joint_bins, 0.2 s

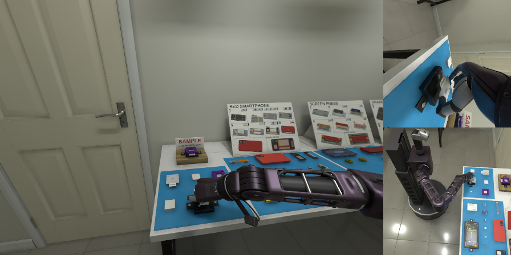R joints 113 61 -113 129 70 -33 -19, 477 -104 33, 64 -3 -76, 5 100 0, 29, tips 13 12 91, 13 68 92, 5 38 53, -8 36 47, -18 35 43. Torso joints 447. Base. Camera 143 -16 407, 93 -14 -35, -15 -99 0

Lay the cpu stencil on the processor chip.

128 133 129 136 124 126 131 43 128 128 128 128 128 128 128 128 128 128 128 128 128 128 128 128 128 128 128
